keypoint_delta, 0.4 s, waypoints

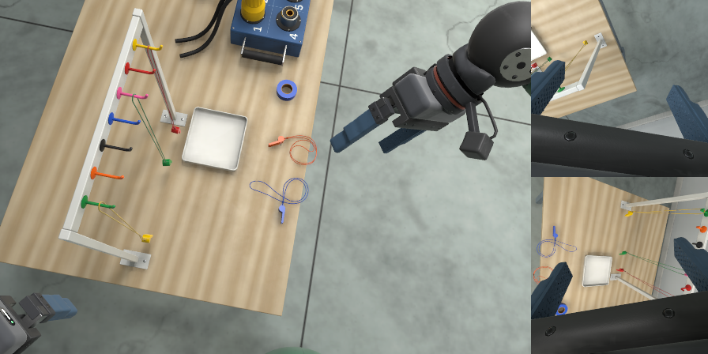R 181 531 205, -54 80 -25, -78 -59 -22, 110. L -221 463 -56, 0 100 0, -72 0 -69, 110. Camera 1926, 7 96 27, 100 -7 0

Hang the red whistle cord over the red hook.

R513545546414461445463409545 L500500500
